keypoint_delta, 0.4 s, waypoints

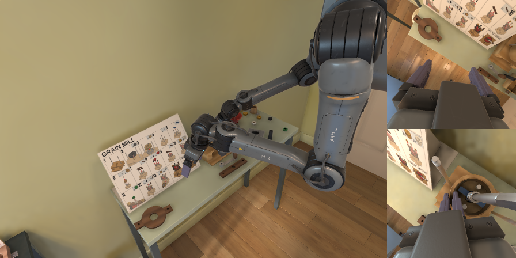R 11 789 980, -53 85 5, 10 0 99, 10. L -64 659 664, -28 95 16, 48 0 88, 94. Base. Camera 908, -5 59 80, 100 9 0

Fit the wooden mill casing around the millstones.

R500500500498500485502500515 L500500500 B500500500
